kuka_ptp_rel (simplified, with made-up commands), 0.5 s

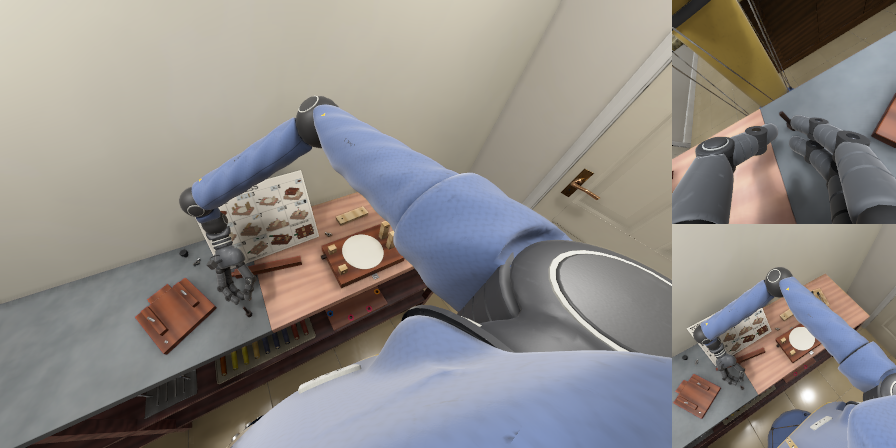R joints 87 9 -117 86 -70 43 113, 562 78 961, -70 6 -71, 46 80 -39, 15, tips 0 -19 177, 15 18 178, -15 18 178. Torso joints 888. Base. Head -30 49. Camera 127 -39 1701, 57 -33 -75, -50 -87 0

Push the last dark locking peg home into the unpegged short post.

PTP_REL {A1 -0.48, A2 -0.47, A3 0.00, A4 -0.33, A5 -0.03, A6 0.31, A7 -0.70}
GRIP(15.5)
SET_base({forward 0.0, left 0.0, turn_left 0.05})
